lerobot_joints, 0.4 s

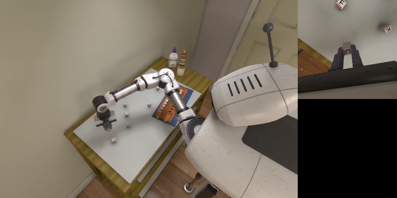R joints 34 108 -91 105 107 -84 100, 697 169 102, 1 1 -100, -49 -87 -1, 19. Torso joints 687. Base. Camera 197 423 967, 40 -51 -76, -78 -63 1
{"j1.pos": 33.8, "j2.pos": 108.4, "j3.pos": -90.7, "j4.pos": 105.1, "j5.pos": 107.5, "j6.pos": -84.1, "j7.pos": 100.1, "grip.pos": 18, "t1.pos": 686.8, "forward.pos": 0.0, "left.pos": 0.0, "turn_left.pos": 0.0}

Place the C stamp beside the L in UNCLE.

{"j1.pos": 52.4, "j2.pos": 105.2, "j3.pos": -84.5, "j4.pos": 118.9, "j5.pos": 105.9, "j6.pos": -87.4, "j7.pos": 64.8, "grip.pos": 0, "t1.pos": 687.0, "forward.pos": -0.1, "left.pos": -0.1, "turn_left.pos": 0.0}
